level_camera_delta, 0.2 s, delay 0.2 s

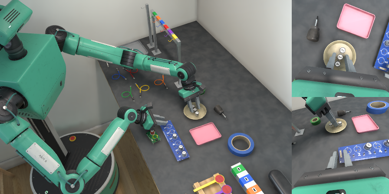R -36 1113 881, 74 62 26, 33 0 -94, 21. L 127 1110 946, 17 94 -30, -88 1 -48, 30. Camera 1146, -8 73 68, 99 11 0

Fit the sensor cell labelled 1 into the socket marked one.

R500504500 L500506500
